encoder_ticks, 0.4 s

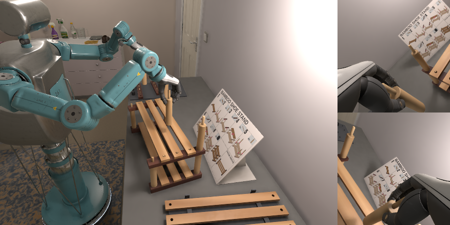R joints 81 29 -37 72 58 -89 0, 635 -235 361, 0 0 -100, 90 43 0, 19, tips 15 29 124, 22 63 125, 4 63 125. L joints 76 33 -42 104 48 -105 43, 549 192 361, 0 0 -100, -100 5 0, 17, tips 16 -30 124, 21 -65 125, 4 -60 125. Torso joints 336. Base. Camera 524 -932 767, 13 82 -55, 99 -15 0
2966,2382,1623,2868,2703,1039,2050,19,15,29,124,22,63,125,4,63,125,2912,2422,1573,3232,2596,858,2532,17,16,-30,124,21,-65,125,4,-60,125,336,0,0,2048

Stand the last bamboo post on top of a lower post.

2966,2381,1622,2867,2702,1039,2050,4,17,45,119,21,52,122,4,58,123,2912,2423,1573,3231,2596,859,2531,3,17,-46,120,21,-54,122,5,-55,123,336,-46,-84,2048
